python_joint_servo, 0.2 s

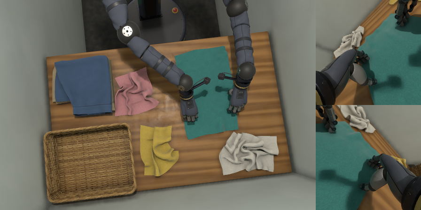R joints 76 -9 -87 33 52 -51 46, 727 67 17, 2 1 -100, 99 14 2, 70, tips 15 5 124, 21 89 125, 4 89 125, -13 90 121, -27 88 109. L joints 51 24 -29 60 39 -63 -1, 725 270 18, 2 0 -100, -98 20 -2, 70, tips 15 -5 125, 21 -89 126, 4 -89 125, -13 -89 121, -28 -91 108. Torso joints 640. Base. Camera 784 -112 1169, -9 2 -100, 19 98 0
right.servo_j([1.322, -0.153, -1.518, 0.576, 0.899, -0.892, 0.795])
right.gripper.move(0.070)
right.move_thumb(0.015, 0.005, 0.124)
right.move_index(0.021, 0.089, 0.125)
right.move_middle(0.004, 0.089, 0.125)
right.move_ring(-0.013, 0.090, 0.121)
right.move_little(-0.027, 0.088, 0.109)
left.servo_j([0.893, 0.424, -0.507, 1.054, 0.677, -1.105, -0.021])
left.gripper.move(0.070)
left.move_thumb(0.015, -0.005, 0.125)
left.move_index(0.021, -0.089, 0.126)
left.move_middle(0.004, -0.089, 0.125)
left.move_ring(-0.013, -0.089, 0.121)
left.move_little(-0.028, -0.091, 0.108)
torso.move(0.640)
base.move(0.000, 0.000, 0.000)

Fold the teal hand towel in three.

right.servo_j([1.320, -0.157, -1.519, 0.568, 0.899, -0.887, 0.793])
right.gripper.move(0.060)
right.move_thumb(0.016, 0.018, 0.124)
right.move_index(0.021, 0.082, 0.125)
right.move_middle(0.004, 0.085, 0.125)
right.move_ring(-0.013, 0.084, 0.121)
right.move_little(-0.027, 0.085, 0.109)
left.servo_j([0.891, 0.423, -0.507, 1.049, 0.678, -1.100, -0.024])
left.gripper.move(0.058)
left.move_thumb(0.015, -0.019, 0.125)
left.move_index(0.021, -0.083, 0.126)
left.move_middle(0.004, -0.086, 0.125)
left.move_ring(-0.013, -0.084, 0.121)
left.move_little(-0.028, -0.086, 0.109)
